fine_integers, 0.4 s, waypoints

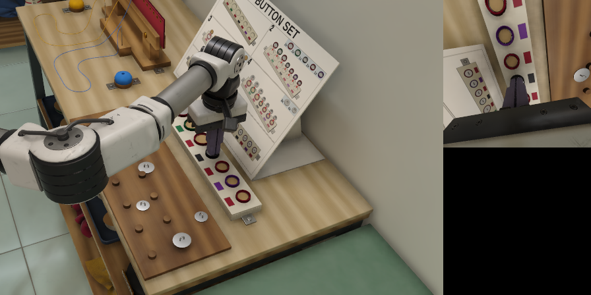R 784 147 41, 1 1 -100, -90 -44 -1, 1. Camera 716 -663 774, 8 74 -67, 100 -2 10
78393,14726,4122,-26620,16522,-43,134

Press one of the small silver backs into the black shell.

78389,14713,4189,-26624,16520,-44,1235
